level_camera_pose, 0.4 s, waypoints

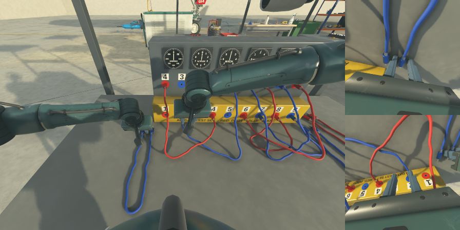R 60 334 371, 0 90 43, -100 0 -2, 31. L -137 435 413, -1 90 43, -100 0 -3, 28. Base. Head 0 40. Camera 450, 0 64 77, 100 0 0
R515583343500590543400500498031 L466609353499590543400500497028 B500500500 E500500

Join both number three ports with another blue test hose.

R515584343500591542400500498031 L466609353499590543400500497000
